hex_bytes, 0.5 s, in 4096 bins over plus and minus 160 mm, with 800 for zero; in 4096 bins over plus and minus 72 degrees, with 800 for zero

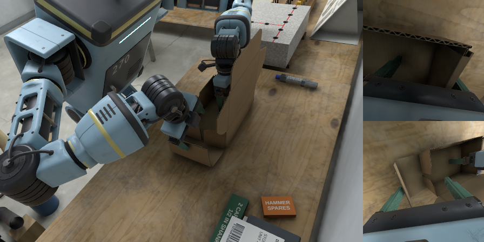R -43 545 520, 23 90 37, 46 -43 77, 104. L 86 643 740, 6 100 -3, 56 -1 83, 108. Base. Camera 658, -10 70 71, 99 14 0

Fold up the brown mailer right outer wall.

803A3E90B60180E7FE0E280080080080080080000D800800800
